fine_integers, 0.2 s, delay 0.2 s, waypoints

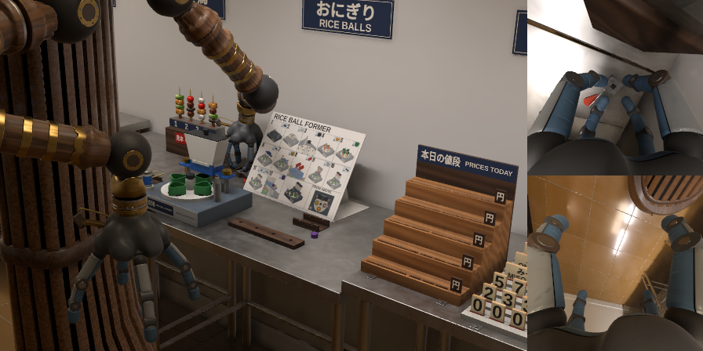R 301 -443 241, 0 0 -100, 77 64 0, 195, tips 0 -110 179, 109 0 179, 0 109 179, -109 0 179. L 34 945 51, -15 16 -98, -66 72 22, 43, tips 0 33 179, 32 0 179, 0 -30 179, -32 0 179. Base. Camera 859 -1475 883, -28 90 -33, 96 29 1
30085,-44255,24123,-13332,-28425,63,19540,0,-10964,17891,10940,2,17898,0,10943,17897,-10941,2,17898,3361,94458,5067,11002,-28394,-3132,4336,0,3268,17910,3155,-8,17871,38,-3028,17906,-3166,-19,17894,0,0,0

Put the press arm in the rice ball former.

30128,-44319,24086,-13163,-28478,26,19540,0,-10955,17894,10935,2,17900,0,10935,17900,-10935,2,17900,3355,94557,5094,11086,-28344,-3110,2379,0,3519,17909,3174,-9,17883,37,-669,16608,-3134,-19,17912,23,46,6
